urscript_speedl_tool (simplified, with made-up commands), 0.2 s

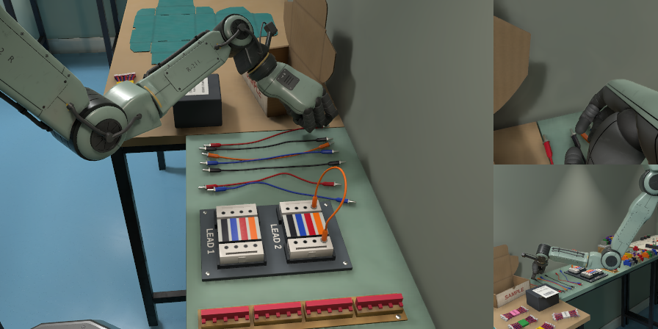R 149 594 873, 31 93 21, 77 -11 -63, 11, tips 22 35 129, 23 78 131, 8 52 89, -14 48 79. Base. Camera 633, 0 64 77, 100 -1 0

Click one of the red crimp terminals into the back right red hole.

speedl(in_tool([0.025, -0.034, 0.056, 0.04, 0.14, 0.65]), a=5)
rq_move(230)
set_thumb([0.000, 0.000, 0.000])
set_index([0.000, 0.000, 0.000])
set_middle([0.000, 0.000, 0.000])
set_ring([0.000, 0.000, 0.000])
set_base([0.000, 0.000, 0.00])
